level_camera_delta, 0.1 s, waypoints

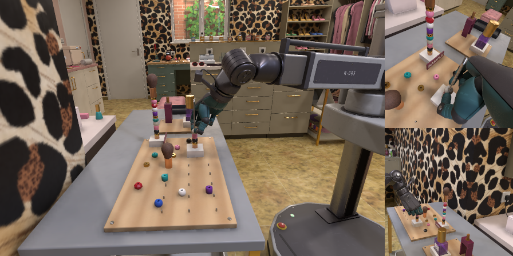R 0 249 615, -33 91 -25, -28 16 95, 4, tips 18 30 104, 18 64 105, 7 33 78, -8 30 71, -18 31 62. Base. Camera 316, -1 35 94, 100 2 0

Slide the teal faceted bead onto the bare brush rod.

R500500500500500500505t500498500i499504500m500501503r499501502l500501504 B500500500
